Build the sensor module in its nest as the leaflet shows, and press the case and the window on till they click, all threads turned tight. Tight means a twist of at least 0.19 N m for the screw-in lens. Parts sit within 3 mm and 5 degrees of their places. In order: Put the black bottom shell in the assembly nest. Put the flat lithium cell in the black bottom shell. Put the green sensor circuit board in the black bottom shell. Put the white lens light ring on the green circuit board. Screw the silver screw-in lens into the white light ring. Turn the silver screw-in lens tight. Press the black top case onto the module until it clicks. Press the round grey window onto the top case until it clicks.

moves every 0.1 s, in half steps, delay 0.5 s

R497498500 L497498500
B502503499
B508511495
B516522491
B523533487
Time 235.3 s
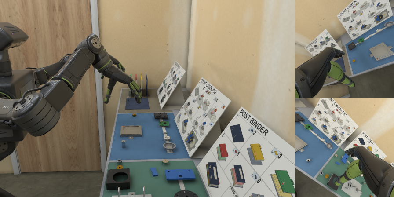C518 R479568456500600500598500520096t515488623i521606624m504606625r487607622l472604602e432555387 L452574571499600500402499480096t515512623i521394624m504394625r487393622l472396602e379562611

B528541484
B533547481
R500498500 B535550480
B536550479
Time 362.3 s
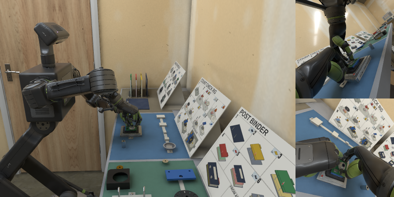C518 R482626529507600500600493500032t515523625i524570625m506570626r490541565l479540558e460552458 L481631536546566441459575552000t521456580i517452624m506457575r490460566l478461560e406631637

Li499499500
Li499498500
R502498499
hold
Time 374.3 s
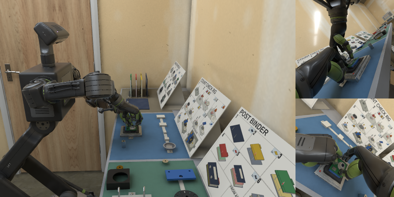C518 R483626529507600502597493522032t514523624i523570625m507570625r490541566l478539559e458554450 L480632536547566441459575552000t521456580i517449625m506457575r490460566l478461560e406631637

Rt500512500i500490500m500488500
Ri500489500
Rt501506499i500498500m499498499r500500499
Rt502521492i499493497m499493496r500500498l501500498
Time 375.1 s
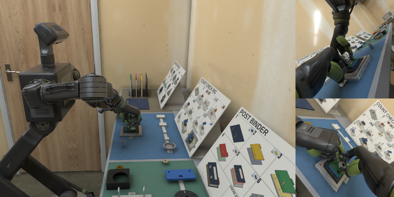C518 R483628528507600503590493542016t515529625i524561625m507561625r490541566l478539559e455554444 L480632536547566441459575552000t521456580i517449625m506457575r490460566l478461560e406631637

R503500503500510500500t505541477i496479491r500500497l500500498
R503500503500520500500t504539479i495481492m497481490r500500497l500500498
R501500502502524499500t504536482i496483493m498483492l500501498
R503500500502524499500t505533485i495486494m499484493r500501497l500501498
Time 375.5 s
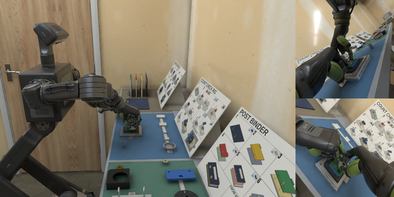C518 R483628528506600503590493542012t515534623i524561624m507560624r490541563l479540557e455554444 L480632536547566441459575552000t521456580i517449625m506457575r490460566l478461560e406631637

R504502499500526500500t506530486i497487494m499485493l500501498
R504502499500526500500t506528488i497488495m499486493l500501498
R502502499500526500500t507527489i498490496m499487494r499501499
R503500497500526500500t509527489l500501499 Li500502499
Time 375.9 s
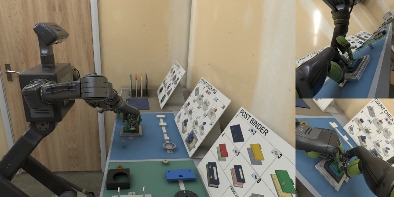C518 R483628528506600502594493534012t514533623i524560624m506560624r490540559l479540554e456555446 L480632536547566441459575552000t521456580i517449625m506457575r490460566l478461560e406631637

R503500497500526500500m500486494r500501499
R502500496500528500500t510528488i498490496r500501499 Li500502499
R502502496500528500500t511529488 Li500502499
R502502496500526500500 Li500502499
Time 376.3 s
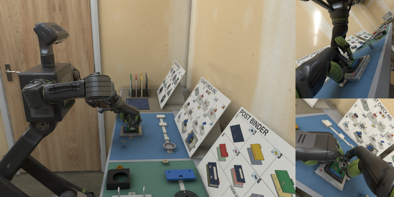C518 R483628529507600502598493518012t511533623i523559624m505561624r490541557l478541551e459555450 L480632536547566441459575552000t521456580i517449625m506457575r490460566l478461560e406631637

R502502496500526500500t513529488m498485493 Li500502499
R502502496500528500500 Li500502499
R502500496500528500500 Li500502499
R500500497500526500500 Li500502499
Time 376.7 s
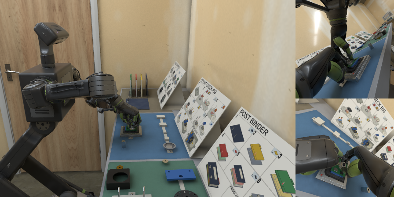C518 R483628529507600500600493499012t510533623i523558624m507561625r490543556l478542551e461556455 L480632536547566441459575552000t521456580i517449625m506457575r490460566l478461560e406631637

R502500496500526500500t515529488i498489496 Li500502499
R502500499500524500500t512522492i498491497m500491496 Li500502499
R502500499500516500500t504507498i499497499m500497499 Li500502499
Rt500499500i500501500m500502500 Li500502499
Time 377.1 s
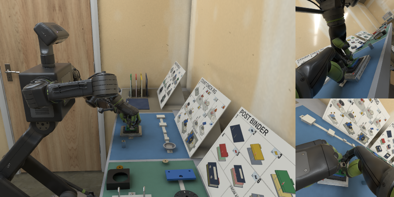C518 R483628528507600499598493482011t509533623i523559624m506560624r490543556l478542551e462556461 L480632536547566441459575552000t521456580i517449625m506457575r490460566l478461560e406631637

R500500500500504500500t501497500i500503500m500504500 Li500502499
R499500498t501495500i500505500m500506500 Li500502499
Rt505491501i500510501m500509501r500500503l500498504 Li500502499
Rt507491501i500508501r500499504l500499503 Li500502499
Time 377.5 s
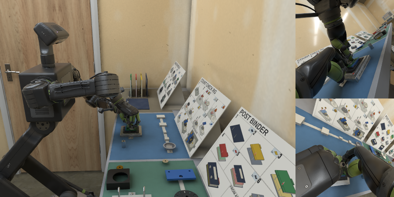C518 R483628528506600498594493466011t509533623i524559624m506559624r490543556l478542551e464557465 L480632536547566441459575552000t521456580i517449625m506457575r490460566l478461560e406631637

Rt507492501i500504501r500498507l501498505 Li500502499
R499498498500498500500t504497500m501501500r500499504l500500503 Li500502499
R500494500500488500500t504498501r500501503l500500503 Li500502499
R498488501500474500500t504498501r500500502l500500502 Li500502499
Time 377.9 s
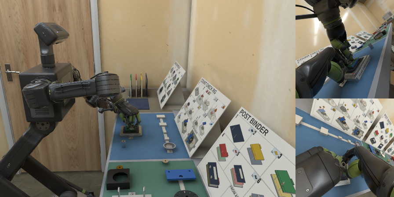C518 R483628528506600498593493464020t509529623i524563624m506564624r490543556l478542551e464558466 L480632536547566441459575552000t521456580i517449625m506457575r490460566l478461560e406631637

R498488501500462500500t504499501r500500502 Li500502499
R499490498502454499500t502500501l501500501e483482453 Li500502499
R499492498502454499500t499502500r500500501l501500501 Li500502499
R499494498500462500500t498502500r500499501 Li500502499
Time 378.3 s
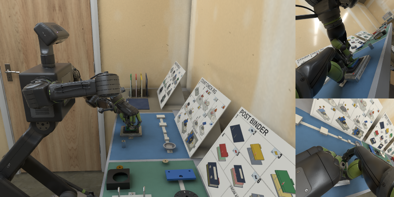C518 R483628528506600498594493466031t514523624i524570625m506570625r490541562l478540556e464558466 L480632536547566441459575552000t521456580i517449625m506457575r490460566l478461560e406631637

R499496498500478500500l500499501 Li500502499
Rr500499501 Li500502499
Li500502499
Li500502499
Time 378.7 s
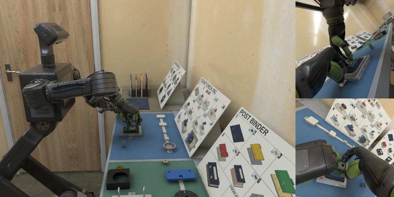C518 R483626528507600500600493495033t517522625i524569625m507569625r490541564l478540558e462555459 L480632536547566441459575552000t521456580i517449625m506457575r490460566l478461560e406631637

R499496498 L500508497i500502499
R500484500501500504500 L500492497i500502499
R502470499499500508500 L498474501i500502499
R502464499498500510500 L491458514
R499466498499500508500 L479450531i500499500
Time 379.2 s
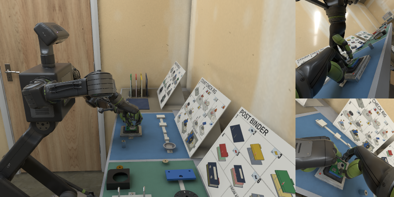C518 R483625529507600500599493509031t515524625i524569625m507569625r490540566l478539559e460554453 L480632536547566441459575552000t521456580i517449625m506457575r490460566l478461560e406631637

R497478500 L467446550i500499500
L460444564
L466454556i500499500
L476468539
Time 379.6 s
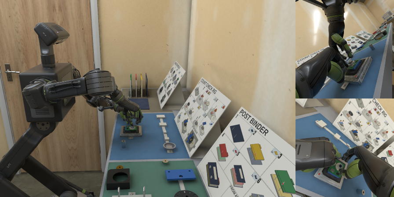C518 R483622528503600500600497509031t515524625i524569625m507569625r490540566l478539559e459552453 L480628536546567442458574552000t521456580i517454624m506457575r490460566l478461560e407631637

L487484519i500499500
hold
Li500499500
hold
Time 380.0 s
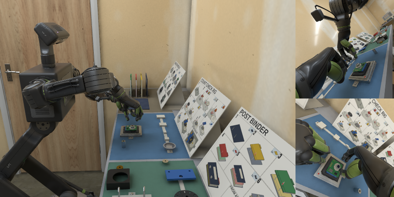C518 R483618528500600500600500509031t515524625i524569625m507569625r490540566l478539559e457549452 L474617548546567442459574552000t521456580i518454624m506457575r490460566l478461560e402622648

R496498495t500495500i500506500m500506501 L498494501
R496496480t500483500i500518500m500518501 L504484517504502502500
R497494463t500472500i500528500m500528500 L512474535508506506500
R495492451t500470498i500527499m500529499 L517470544511508506500i500499500
R494492444 L517466547511506506500
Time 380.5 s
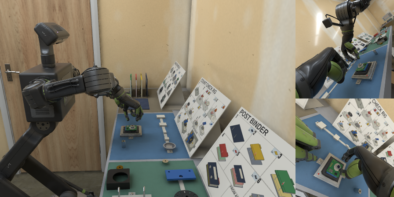C518 R483618528500600500600500509031t515524625i524569625m507569625r490540566l478539559e458549452 L472615551546567442458574552000t521456580i518455624m506457575r490460566l478461560e399616654

R493492443i500508499 L516466549509504508500e498412528
R493492437 L522462555511506509500e492450515
R494490426 L523458563514508509500
R494490417 L521452564514510509500
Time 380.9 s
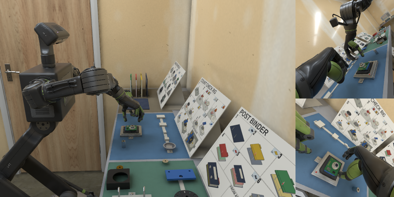C518 R483618525500600500600500509065t515507625i524588626m507587626r490540566l478539559e456549448 L473612555543570443458572555000t521456580i518455624m506457575r490460566l478461560e401608658

R491488407 L523448570516510510500
R490488400 L525448571516510510500
R492488396 L519458555512508508500
R492488396 L510472536508506506500
